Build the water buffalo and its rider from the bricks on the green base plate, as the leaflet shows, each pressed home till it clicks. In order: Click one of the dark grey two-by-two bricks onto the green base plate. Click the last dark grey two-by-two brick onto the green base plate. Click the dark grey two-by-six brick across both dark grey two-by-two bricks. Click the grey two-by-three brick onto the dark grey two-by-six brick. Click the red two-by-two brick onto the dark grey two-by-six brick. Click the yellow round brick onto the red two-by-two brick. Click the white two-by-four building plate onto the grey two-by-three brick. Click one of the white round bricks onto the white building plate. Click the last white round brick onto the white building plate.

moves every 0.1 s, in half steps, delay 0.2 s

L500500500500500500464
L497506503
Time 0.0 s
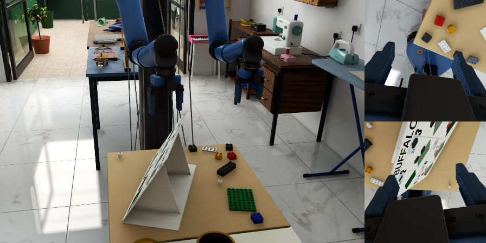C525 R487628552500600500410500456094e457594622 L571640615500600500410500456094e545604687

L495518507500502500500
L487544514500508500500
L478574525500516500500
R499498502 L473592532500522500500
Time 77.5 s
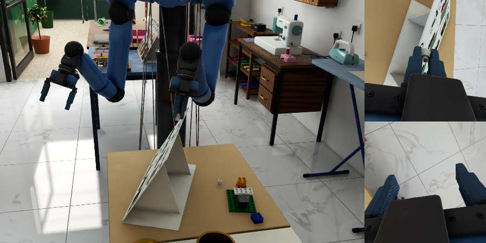C525 R375642592470584455405473512094e422652663 L501630539485586452402482498015e525637620

L594568469523496488500
L589576476525498489500
L583584480526500492500
L579586484527502494500
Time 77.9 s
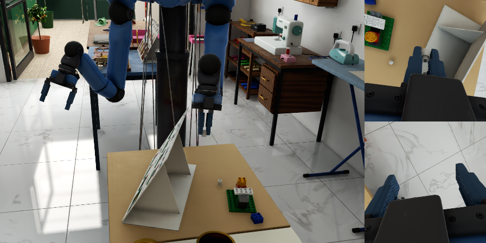C525 R375642592470584455405473512094e422652663 L523641530496593464401492492015e533634614

L575590487527504494500
L568594489524506495500
L553590493521508498500
L540582498515508500500
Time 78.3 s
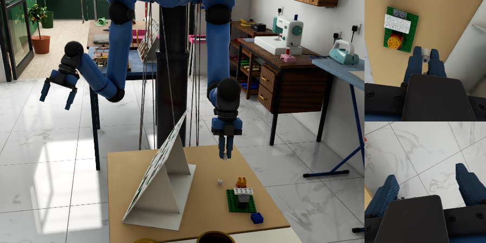C525 R375642592470584455405473512094e422652663 L543663525501599487400500493015e542629608

L524570500511508500500
L511556500508508501500
L504538502
L500522500
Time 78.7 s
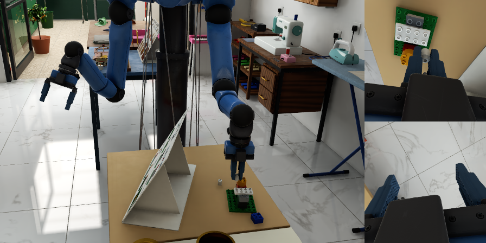C525 R375642592470584455405473512094e422652663 L551679525500600498400500498015e544626606

L500508500500500500500
hold
L500498500
hold
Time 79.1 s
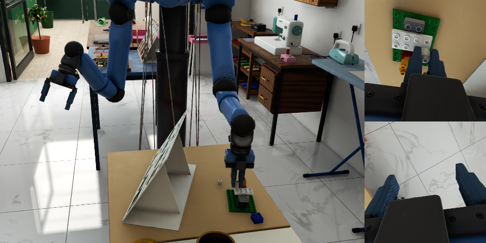C525 R375642592470584455405473512094e422652663 L551685525500600500400500500015e545625605

hold
L500502500
hold
L500502500
L500502500
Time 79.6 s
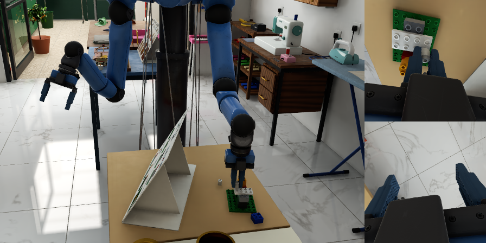C525 R375642592470584455405473512094e422652663 L552686525500600500400500500015e545625605

L500504500
L500506500
L499508502
L499510502
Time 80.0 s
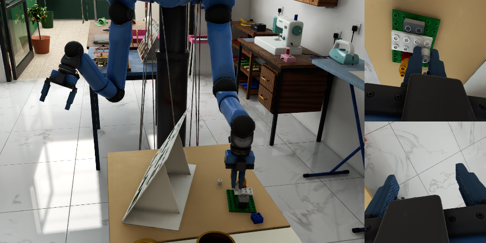C525 R375642592470584455405473512094e422652663 L552687525500600500400500500015e545625604

hold
hold
L500502500
L500500500500500500517
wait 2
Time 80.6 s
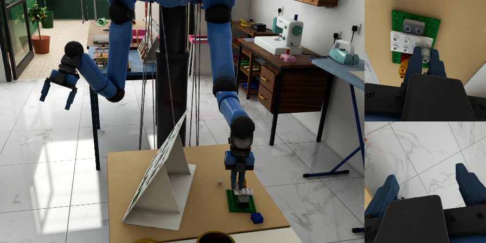C525 R375642592470584455405473512094e422652663 L551687525500600500400500500015e545625605

hold
hold
hold
L502484501
L499468506
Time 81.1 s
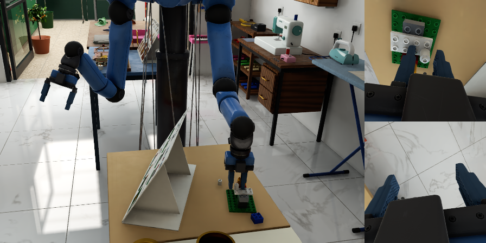C525 R375642592470584455405473512094e422652663 L551688525500600500400500500032e545625605

L488462532
L477466562502498501511
L468490587502496501500
L463516599500496500500
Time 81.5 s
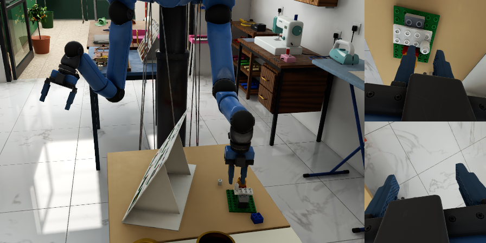C525 R375642592470584455405473512094e422652663 L551682528500600500400500500032e544628607

L464532596500496500500
L471536581502496501500
L479538558
L485538539502498501500
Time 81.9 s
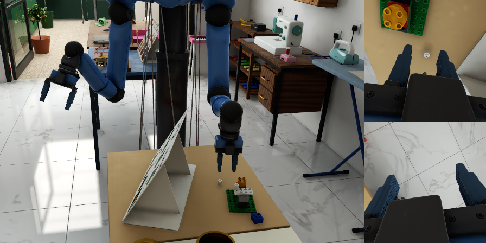C525 R375642592470584455405473512094e422652663 L543683547500600499400500497043e541642626

L493530521
L496520509
L499510502
hold
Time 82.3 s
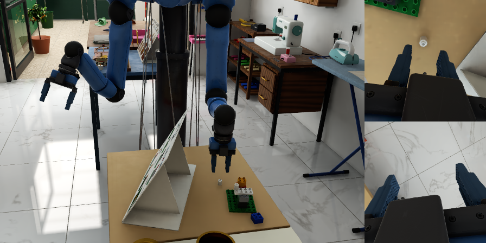C525 R375642592470584455405473512094e422652663 L540691557499600500400499496043e540647635

L500500500
hold
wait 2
L502510501
L504522502
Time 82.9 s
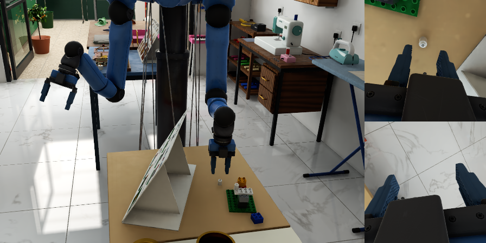C525 R375642592470584455405473512094e422652663 L540692557499600500400499496043e539647636

L505536504
L503544503
L502540501
L502530501
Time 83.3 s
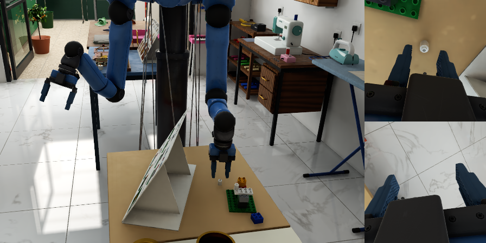C525 R375642592470584455405473512094e422652663 L540699557499600501400499496043e540647637

L500518500
L500508500498500499460
L500504500498500499460
L500504500500500500460
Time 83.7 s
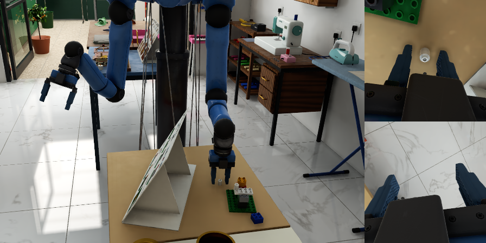C525 R375642592470584455405473512094e422652663 L541704557499600500400499496043e540647637

hold
L500502500
L500500500500500500469
hold
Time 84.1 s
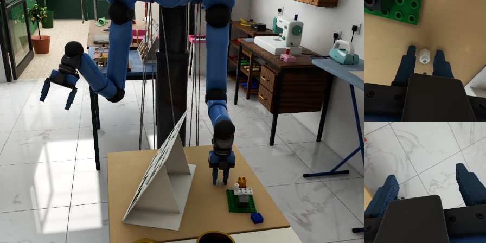C525 R375642592470584455405473512094e422652663 L541705557500600500400500496017e540647637

L500500500
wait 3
L500482500
L502462496
L511432485
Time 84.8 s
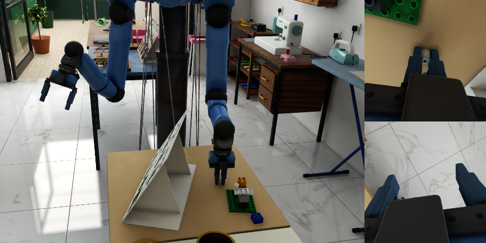C525 R375642592470584455405473512094e422652663 L541704557500600500400500496014e540647637

L522410470500502500500
L536410448500504500500
L549422428501504498500
L559436415503504499500
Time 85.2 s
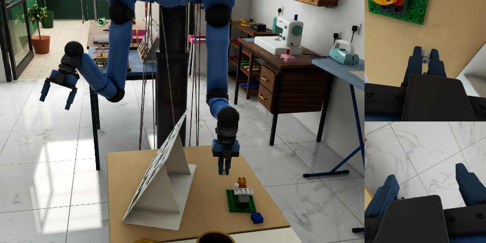C525 R375642592470584455405473512094e422652663 L544689552500600499400500497014e541645633

L564452410500504500500
L561478416
L552504427498502499500
L532530453
